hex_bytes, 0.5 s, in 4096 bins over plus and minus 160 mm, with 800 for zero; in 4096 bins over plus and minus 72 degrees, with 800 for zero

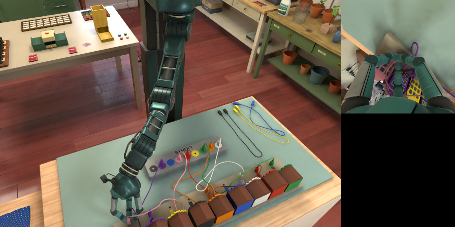R -137 809 341, 4 87 -49, 84 24 49, 2, tips 0 -13 152, 1 1 149, -12 7 152. Base. Camera 1708, 0 70 72, 100 0 0

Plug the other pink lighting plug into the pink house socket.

80E7F083A800800800FFF800800800800800800800800800800800800
